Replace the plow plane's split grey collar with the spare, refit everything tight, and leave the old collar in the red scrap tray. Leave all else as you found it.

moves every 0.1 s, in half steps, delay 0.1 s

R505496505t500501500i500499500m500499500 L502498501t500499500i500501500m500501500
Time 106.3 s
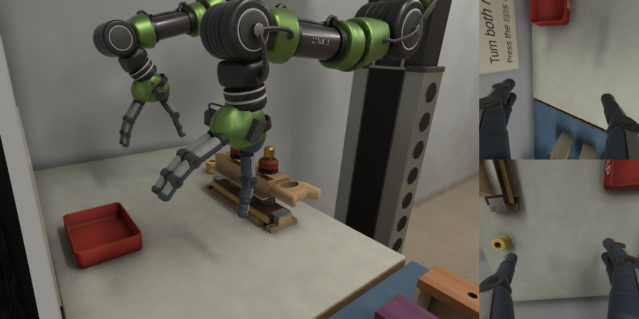C520 R449553443500600500418500442126t500425646i512574647m488574647e497467486 L491553355461588472572548551126t500575645i512426647m488426647e571491412

R504494501498510500500t500509500i500491500m500491500 L501496504499510494500t500491500i500509500m500509500
R501490496497524503500t500512500i500488500m500488500 L500492508496524484500t500488500i500512500m500512500
R498486492495548503500t500511499i500489499m500489499 L498486515493548471500t500489500i500511500m500511500
R495482487493572504500t500510499i500490499m500490499 L498478523492574459500t500489500i500511500m500511500
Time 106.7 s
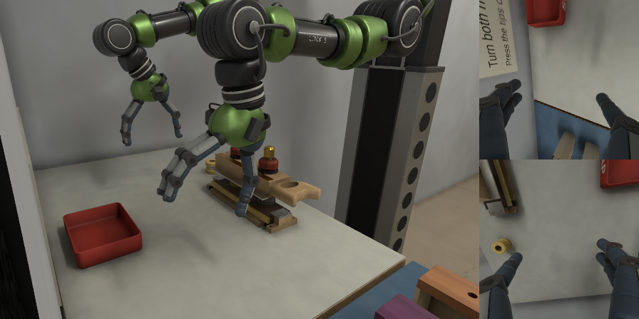C520 R448552442499600499413499452108t500437646i512562647m488562647e497468487 L491552356464590475580544541109t500564646i512438647m488438647e569488412

R497478486494590501500t500511500i500489500m500489500 L499472535492596451500t500489500i500511500m500511500
R504476491497598497500t500512500i500488500m500488500 L502464547494608446500t500489500i500511500m500511500
R516474498499600494500t500512500i500488500m500488500 L508458562497614447500t500489500i500511500m500511500
R529472507500600494500t500512500i500488500m500488500 L511454576498618451500t500489500i500511500m500511500
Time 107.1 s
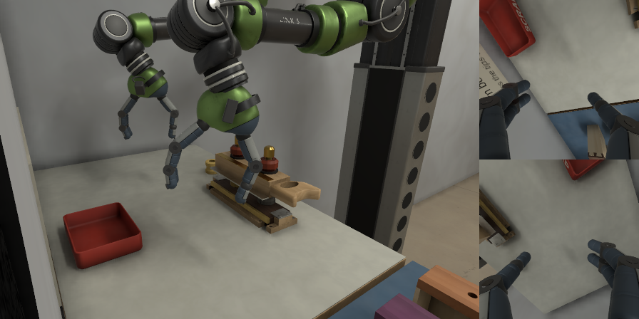C520 R448550439498600498400498494084t500449645i512550647m488550647e498474491 L491548361477596486597523497086t500552646i512449647m488449647e562483413

R546466519503598495500t500512500i500488500m500488500 L519452592502620458500t500489500i500511500m500511500
R564460531503592495500t500512500i500488500m500488500 L525450607503618464500t500489500i500511500m500511500
R577454542501586496500t500512500i500488500m500488500 L532450620505612472500t500489500i500512500m500512500
R585452551501578498500t500505500i500497500m500497500 L538452626505604478500t500488500i500512500m500512500
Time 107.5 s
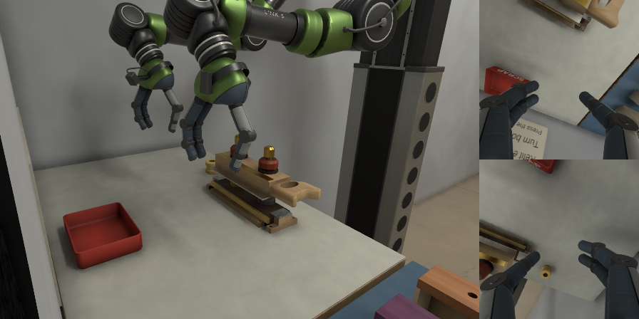C520 R454545442499600500411500545055t500464646i512535647m488535647e507489500 L493541376494600496578502437059t500538646i512463647m488463647e562487422

R588452554501570498500t500512497i500491498m500491498 L543456629503598487500t500494499i500504499m500504499
R590452555500564498500t500504500i500496500m500496500 L545458629504592491500t500480494i500515496m500515496
R588452556500560500500t500503500i500496500m500496500 L547460628503588495500t500494499i500504499m500504499
R588454556500558500500t500508498i500493499m500493499 L547460628504586499500t500483495i500514497m500514497
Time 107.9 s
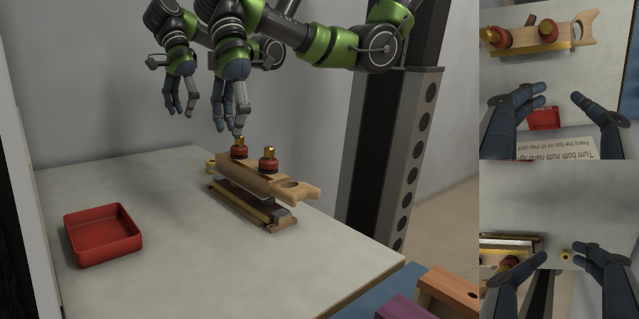C520 R469536452500600500438500578038t500472645i512528646m488528646e526505515 L500533399501600500528499404027t500520643i512477645m488477645e575501437

R588454554502558500500t500523492i500482495m500482495 L547462628502586501500t500507503i500497502m500497502
R588454554500558500500t500505499i500496499m500496499 L547462628502586501500
R590454554500558500500t500491503i500505502m500505502 L547462628500588502500t500510503
R590454554500560500500t500486505 L548464630500590502500
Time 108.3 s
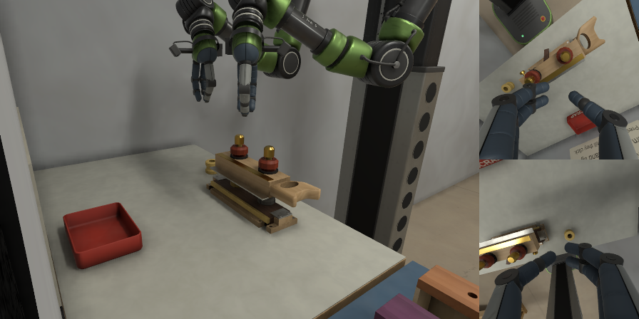C520 R483529461500600500466500594022t500481643i512520645m488520645e539512524 L507527420500600500481500402034t500526646i512475647m488475647e588508445

R589454552500560500500i500506502m500506502 L545464629500590500500
R589454552500560500500 L545466627500590500500
R580458546500554498500 L539468614500580500500
R568466539500544498500 L534474593500566500500
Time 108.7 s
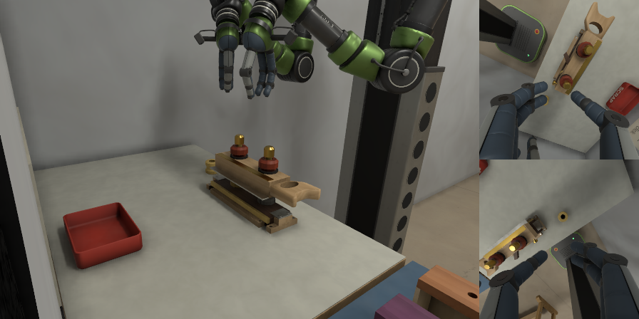C520 R495523468499600500494500600035t500473645i512526647m488526647e549514530 L513522438500600499441500419036t500527646i512474647m488474647e596511449

R546476526500530498500 L522482562502544500500
R526488514 L513490534502524500500
R512494507502508500500
hold
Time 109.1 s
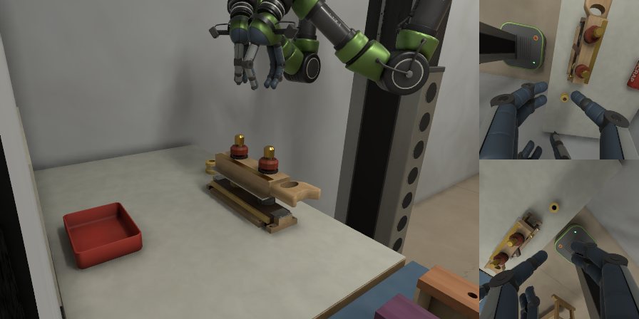C520 R502519472500600499511501599035t500473645i512526647m488526647e556515536 L516519448500600499423500436036t500527646i512474647m488474647e600512452

R502498501
hold
hold
hold
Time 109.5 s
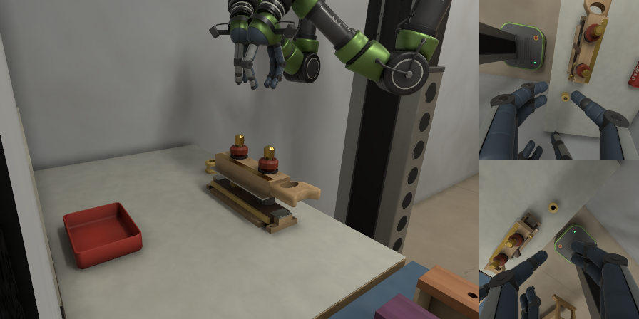C520 R502519472500600500512500599036t500473646i512526647m488526647e556515536 L516519448500600500423500437036t500527646i512474647m488474647e600512452

L504498501
R504498501 L504498501
hold
L504498501
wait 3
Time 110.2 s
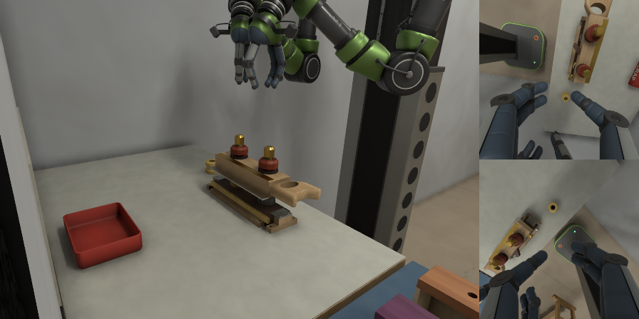C520 R503519472500600500512500599036t500473645i512526647m488526647e556515536 L516519449500600500423500436036t500527646i512474647m488474647e601512452

B501501500
R502500500 B507508503
B517519508
B526530513
B532537515
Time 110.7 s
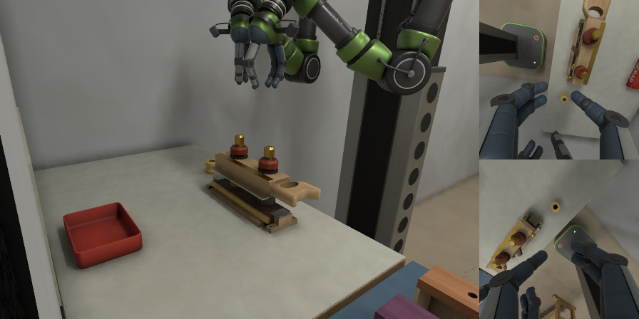C520 R502519469500600499511501599036t500473645i512526647m488526647e555515530 L516519445500600499423499436036t500527646i512474647m488474647e601512447

B534540516
B532536515
R501498506 B524527512
B513515506
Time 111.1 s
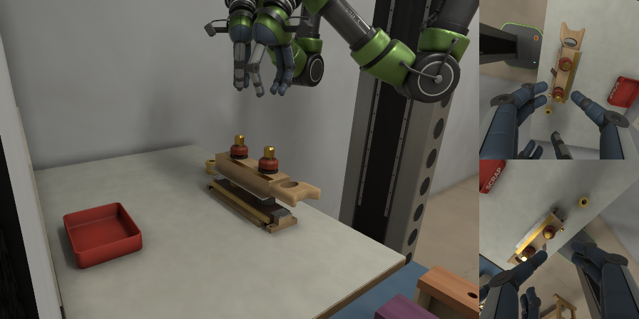C520 R502519439500600501506499600036t500473646i512526647m488526647e552515507 L517520416500600501427501432036t500527646i512474647m488474647e602512425

hold
hold
hold
hold
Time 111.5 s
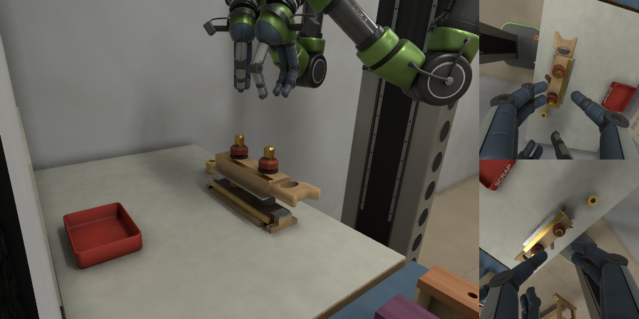C520 R503519435500600500505500600036t500473646i512526647m488526647e552515502 L518519412500600500427500431036t500527646i512474647m488474647e602512420

hold
hold
hold
hold
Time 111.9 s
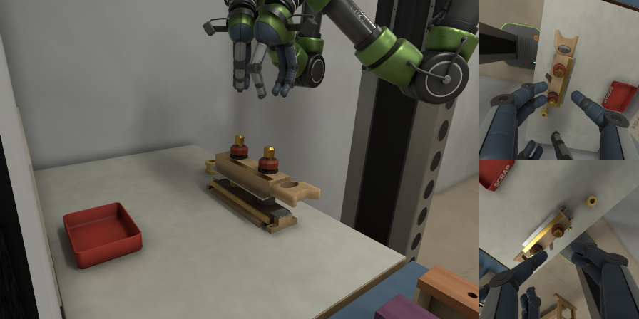C520 R502519434500600500505500600036t500473646i512526647m488526647e551515501 L518519411500600500427500431036t500527646i512474647m488474647e602512420

hold
hold
hold
hold
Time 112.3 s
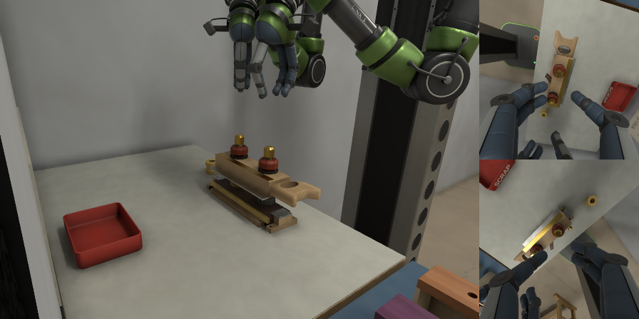C520 R503519435500600500505500600036t500473646i512526647m488526647e552515501 L518519412500600500427500431036t500527646i512474647m488474647e602512420

hold
hold
R504508501e500510500 L504508501e500510500
R505524503e500526500 L503524503e500526500
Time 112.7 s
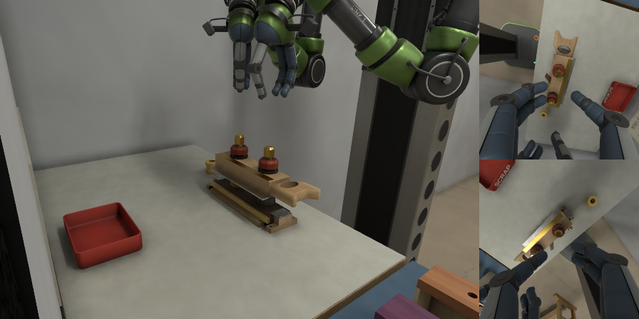C520 R502519434500600500505500600036t500473646i512526647m488526647e551515501 L518519411500600500427500431036t500527646i512474647m488474647e602512420

R502544501e500542502 L503544503e502542500
R502560501e503552503 L502560501e504552499
R502564500e503556503 L502564500e504556499
R502562500e502556501 L502562500e502558500
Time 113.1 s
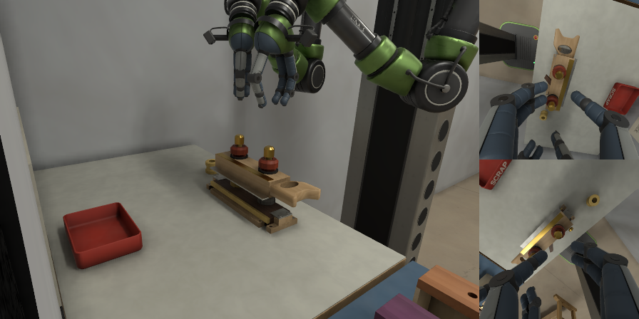C520 R503526435500600500505500600036t500473646i512526647m488526647e552522502 L518527412500600500427500431036t500527646i512474647m488474647e603520420

R502558500e500556500 L502558500e500556500
R502548501e497556497 L502548501e496556499
R502532501e494546493 L502532501e492544500
hold
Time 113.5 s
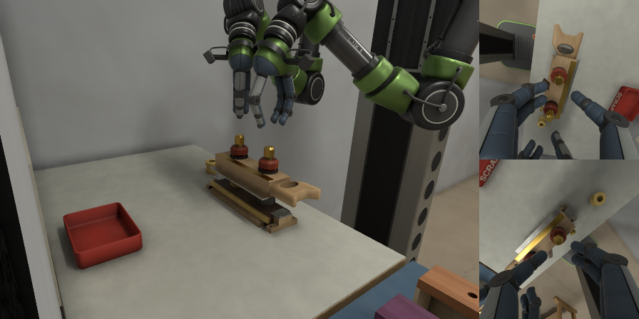C520 R503535434500600500505500600036t500473646i512526647m488526647e552529502 L518535412500600500427500431036t500527646i512474647m488474647e603527420

hold
hold
hold
R502512500 L504512499
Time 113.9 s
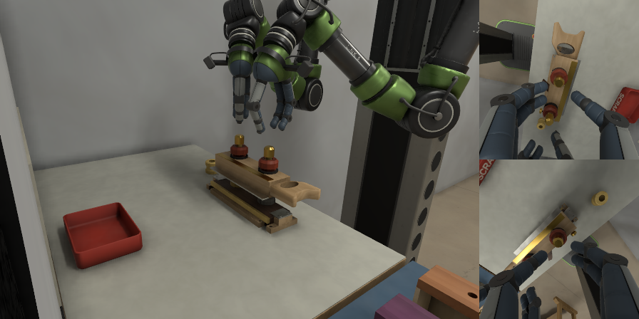C520 R503537435500600500505500600036t500473646i512526647m488526647e552533501 L518537412500600500427500431036t500527646i512474647m488474647e602530420

R501526498 L502526500
R501548496 L501546498
R500560494 L501558498
R501558496 L501556498
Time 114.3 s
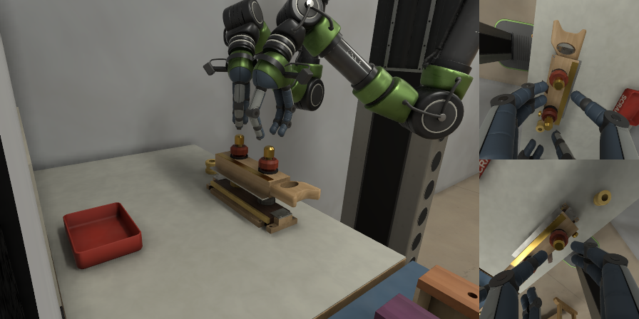C520 R502541434500600500505500600036t500473646i512526647m488526647e553533503 L518541412500600500427500431036t500527646i512474647m488474647e604530420

R501544498 L502544500
R502528500 L502530500
R502518500 L502518500
hold
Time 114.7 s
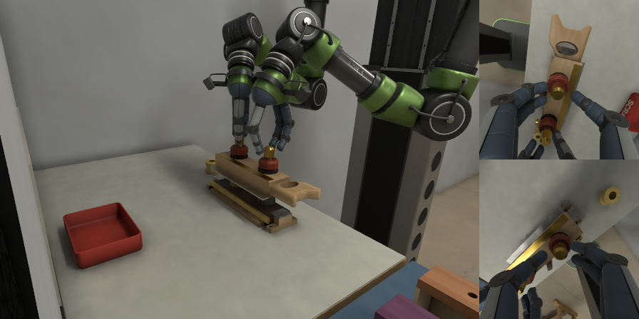C520 R502548433500600500505500600036t500473646i512526647m488526647e556533506 L518548411500600500427500431036t500527646i512474647m488474647e607531420

R502506500 L502504500
L502502501
hold
hold
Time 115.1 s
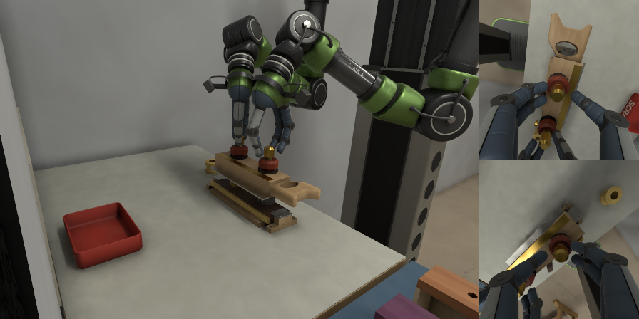C520 R502549433500600500505500600036t500473646i512526647m488526647e556533506 L518549411500600500427500431036t500527646i512474647m488474647e608531420

L502500501500502500500
hold
hold
L502498500
Rt500508500i500491500m500491500 L502500500t500491500i500509500m500509500
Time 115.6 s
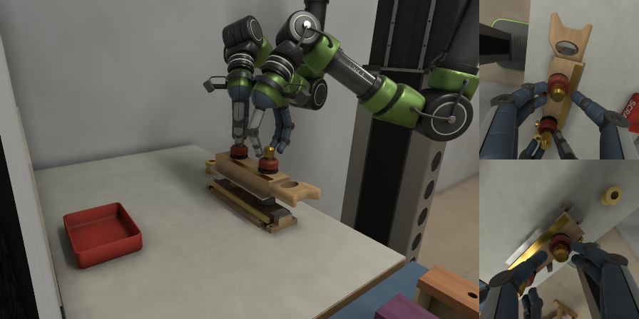C520 R502550433500600500505500600036t500473646i512526647m488526647e556533506 L518550411500600500427500432036t500527646i512474647m488474647e608531420

R502500501t500512500i500488500m500488500 L502502500t500488500i500512500m500512500
Rt500509500i500491500m500491500 Lt500491500i500509500m500509500
Rt500511496i500491497m500491497 L502502500t500489496i500509497m500509497
R502500500t500522489i500483492m500482492 Lt500478489i500518493m500518493
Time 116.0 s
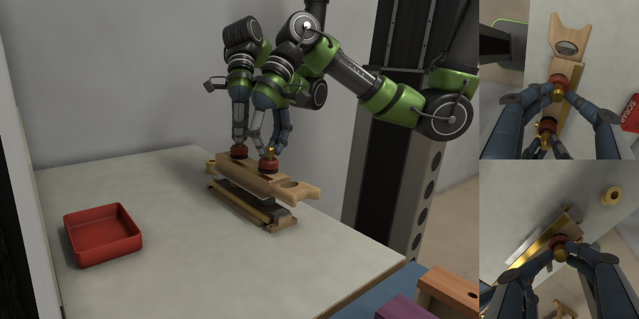C520 R502550433500600500505500600016t500483646i512517647m488517647e556533506 L518550411500600500427500432016t500517646i512484647m488484647e608531420

Rt500530482i500475488m500475488 Lt500471483i500524489m500524489
Rt500530482m500475488 Lt500472483i500524488m500523489
Rt500531480i500475487m500473486 Lt500472484i500525488m500523489
Rt500532480i500474487m500471485 Lt500472483i500526487m500524488
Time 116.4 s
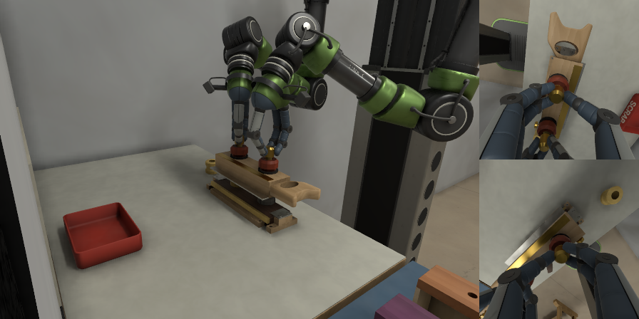C520 R502550433500600500505499600011t500487643i512514645m488515646e556533507 L518550411500600500427500432011t500513643i512485646m488486646e608531420

Rt500532479i500473486 Lt500471482i500527486m500525487
Rm500470484
Rt500532479i500472486
R502490501 L502492501
R502480501 L504482501t500470482i500528486m500526487
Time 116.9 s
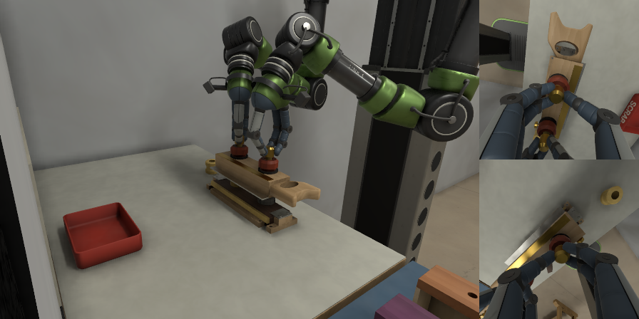C520 R502550433500600501505499600010t500487643i512514645m488515646e556533507 L518550411500600500427500432010t500513643i512485646m488486645e608531420

R502464501 L502464500
R500440500 L501442498
R477436500 L492434477
R437458497t500530481i500472485 L476458440t500471483
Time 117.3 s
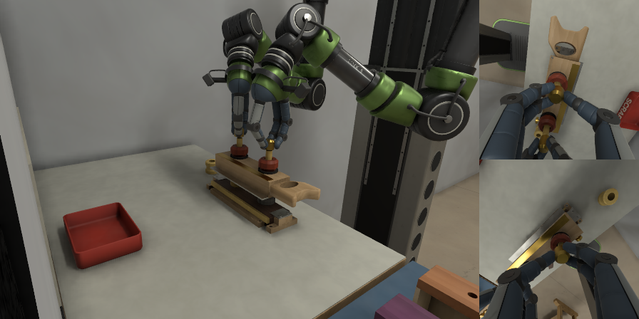C520 R502544433500600500505500600010t500488642i512514646m488515646e555533505 L517545411500600500427500432010t500513643i512485646m488486646e607531420

R397486493500500500500 L457486404
R369504490 L443504380
R359518488 L441518373
R360528492 L443528372t500472484
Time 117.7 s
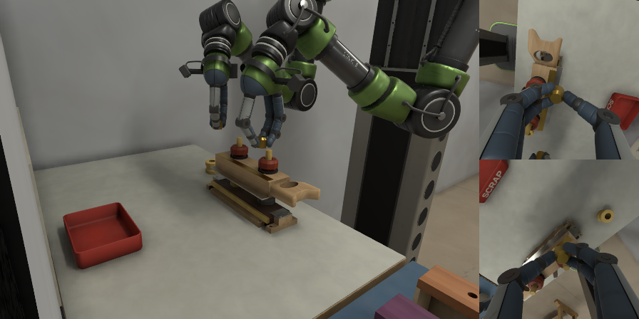C520 R483542431500600500505500600010t500488642i512514646m488515646e542531495 L509543394501600501427501432010t500513643i512485646m488486646e597529416

R373548495 L450548383
R392572497 L457572397
R418600496 L468600423
R448622497 L481624451
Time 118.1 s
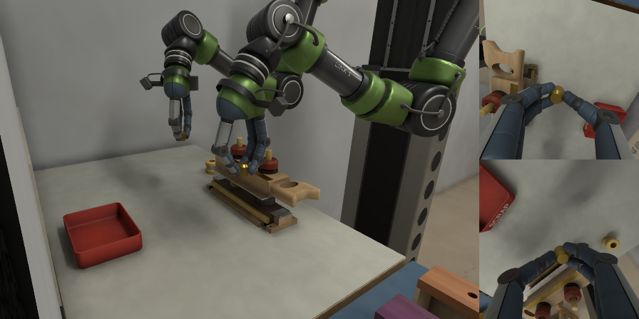C520 R466550430501600500505500600010t500488642i512514646m488515646e534529491 L502550378501600500427501432010t500513643i512485646m488486646e593527411

R473636499 L491636473
R492640500 L499642490
R502630501t500530482i500471484m500469483 L504630499
R505606503 L505606503
